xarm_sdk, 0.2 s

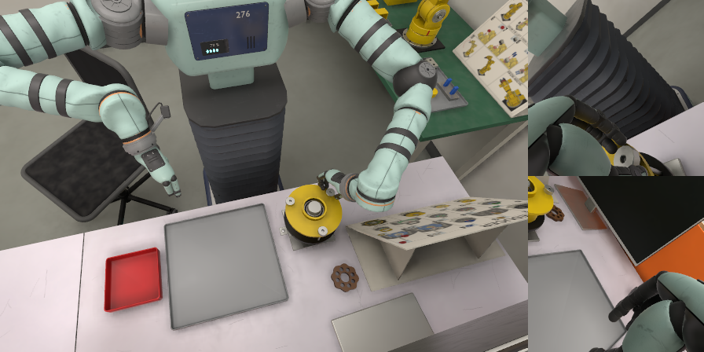R 380 -199 245, 0 0 -100, 94 35 0, 20, tips 13 17 104, 13 62 106, 6 37 62. L 426 194 138, 0 0 -100, 93 36 0, 27, tips 17 -20 105, 17 -59 105, 3 -60 105. Base. Camera 732 -68 832, -49 12 -86, 23 97 1
right.set_servo_cartesian([379.5, -199.1, 245.4, 179.8, 0.2, 110.4])
right.set_gripper_position(208)
right.move_thumb(12.8, 16.9, 103.9)
right.move_index(13.2, 61.8, 105.8)
right.move_middle(5.6, 36.8, 62.1)
left.set_servo_cartesian([426.3, 194.4, 137.7, -179.8, 0.2, 111.4])
left.set_gripper_position(288)
left.move_thumb(17.3, -19.5, 104.6)
left.move_index(16.7, -59.1, 105.4)
left.move_middle(3.2, -59.9, 105.0)
base.move(0.0, 0.0, 0.0)

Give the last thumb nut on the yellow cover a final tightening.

right.set_servo_cartesian([379.5, -199.0, 245.5, 179.8, 0.2, 110.4])
right.set_gripper_position(215)
right.move_thumb(13.0, 17.4, 104.0)
right.move_index(13.2, 61.7, 105.8)
right.move_middle(5.6, 36.8, 62.2)
left.set_servo_cartesian([425.4, 197.9, 148.3, -179.8, 0.2, 112.9])
left.set_gripper_position(351)
left.move_thumb(13.3, -16.5, 104.6)
left.move_index(17.3, -62.0, 105.4)
left.move_middle(3.2, -61.1, 104.9)
base.move(-0.1, 0.1, 0.0)
